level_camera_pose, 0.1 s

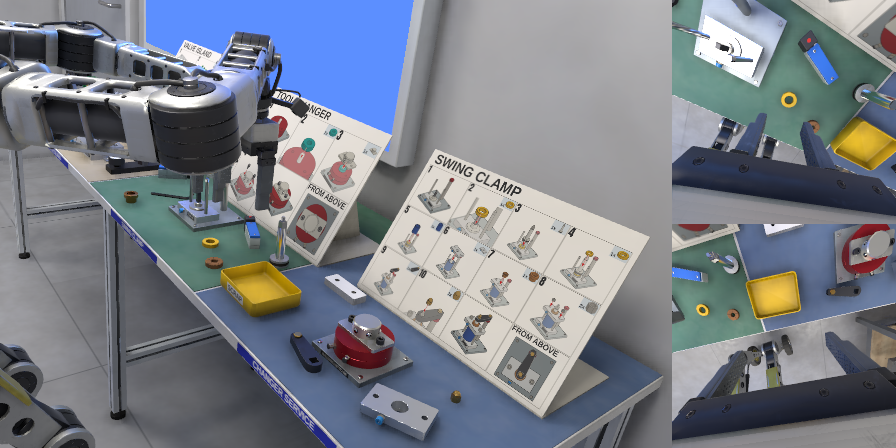R -106 349 907, 0 100 0, 61 0 -79, 110. L -201 449 1132, -1 100 0, 79 1 -61, 48. Base. Camera 567, 5 40 92, 99 -12 0
R473587477500600500561500421110 L450612533499600500579501439048 B500500500

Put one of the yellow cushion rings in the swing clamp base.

L452620533500600500579500439048
